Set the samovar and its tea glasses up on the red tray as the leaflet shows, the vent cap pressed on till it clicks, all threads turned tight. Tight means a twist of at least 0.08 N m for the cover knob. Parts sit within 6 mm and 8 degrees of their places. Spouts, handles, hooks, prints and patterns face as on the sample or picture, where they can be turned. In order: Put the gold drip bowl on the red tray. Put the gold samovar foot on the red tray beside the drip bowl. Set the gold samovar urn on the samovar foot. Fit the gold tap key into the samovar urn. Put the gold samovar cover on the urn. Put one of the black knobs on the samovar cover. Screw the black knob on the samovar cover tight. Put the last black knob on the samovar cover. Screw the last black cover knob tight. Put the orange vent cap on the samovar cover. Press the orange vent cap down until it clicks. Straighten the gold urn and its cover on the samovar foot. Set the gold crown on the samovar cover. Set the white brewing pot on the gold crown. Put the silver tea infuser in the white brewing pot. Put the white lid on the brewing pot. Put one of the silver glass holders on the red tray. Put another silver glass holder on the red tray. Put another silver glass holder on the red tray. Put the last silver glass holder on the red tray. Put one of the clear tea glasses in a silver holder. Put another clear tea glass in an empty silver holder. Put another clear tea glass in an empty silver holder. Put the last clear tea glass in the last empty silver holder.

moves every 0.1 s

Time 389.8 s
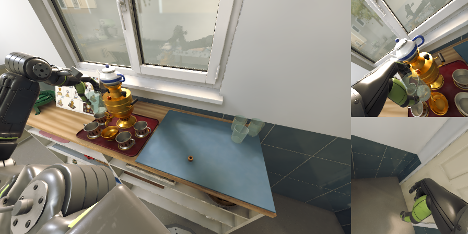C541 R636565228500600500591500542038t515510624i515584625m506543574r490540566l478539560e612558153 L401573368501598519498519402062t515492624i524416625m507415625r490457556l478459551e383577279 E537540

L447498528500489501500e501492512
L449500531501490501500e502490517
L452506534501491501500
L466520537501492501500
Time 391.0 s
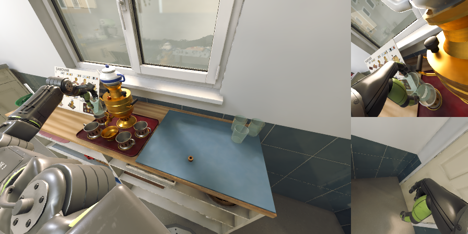C541 R636565228500600500591500542038t515510624i515584625m506543574r490540566l478539560e612558152 L376600398497598519519520404062t515492624i524416625m507416625r490457556l478459551e386572291 E537540

hold
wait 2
L502498501
L504498501
hold
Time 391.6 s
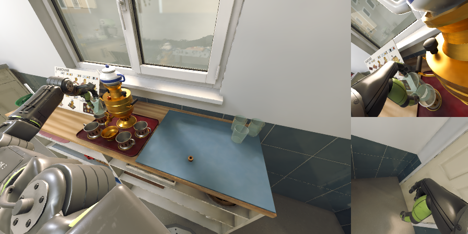C541 R636565228500600500591500542038t515510624i515584625m506543574r490540566l478539560e612558152 L377600398497598519519520404062t515492624i524416625m507416625r490457556l478459551e386572291 E537540

hold
hold
L502502501499500501500
L502506501
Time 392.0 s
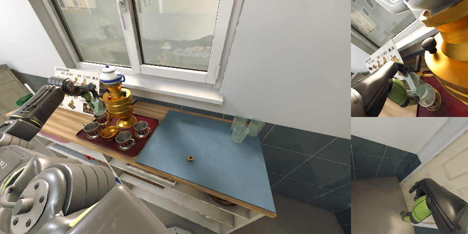C541 R636565228500600500591500542038t515510624i515584625m506543574r490540566l478539560e612558153 L377601399496598519518519404062t515492624i524416625m507416625r490457556l478459551e386572292 E537540

L501510501
L501512500500499500500
L501514499
L501514500
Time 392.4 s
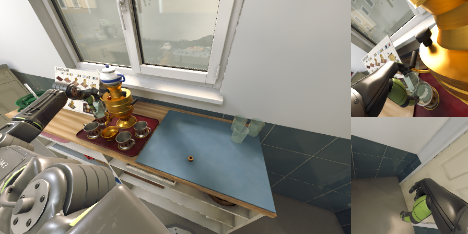C541 R636565228500600500591500542038t515510624i515584625m506543574r490540566l478539560e612558152 L377607399496598518519519404062t515492624i524416625m507416625r490457556l478459551e386572291 E537540

L501515500
L501514500
L501513499
L501511499
